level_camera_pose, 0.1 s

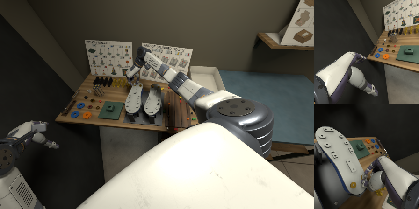R -169 538 578, 0 100 1, -91 1 -42, 11, tips 14 29 124, 15 65 126, 7 43 74, -10 40 66, -22 39 60. L -437 418 146, -5 98 20, 69 18 -70, 96, tips 15 12 123, 21 -106 124, 4 -106 125, -13 -107 122, -28 -104 102. Base. Head -40 54. Camera 671, 0 81 58, 100 0 0
R458634395500600501409501458011t500500500i500500500m500500500r500500500l500500500 L391605287495598520569518430096t500500500i500500500m500500500r500500500l500500500 B500500500 E500500

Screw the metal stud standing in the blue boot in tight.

R458634394500600500414500448011t500501500 L391605286495598520569518430096
